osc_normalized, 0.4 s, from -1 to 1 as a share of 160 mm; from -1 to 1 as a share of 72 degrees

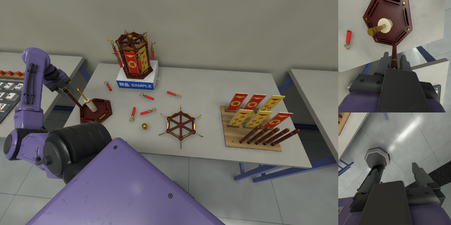R 330 -419 354, 0 0 -100, 0 -100 0, 94. L 167 739 152, 0 0 -100, -100 0 0, 34. Base. Head 37 57. Camera 105 42 710, 43 33 -84, 61 -80 0

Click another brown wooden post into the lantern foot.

[0.000, 0.000, 0.000, 0.000, 0.000, 0.000, -1.00, 0.001, -0.002, 0.194, 0.000, 0.000, 0.000, 0.28, 0.000, 0.000, 0.000, 0.000, 0.000]
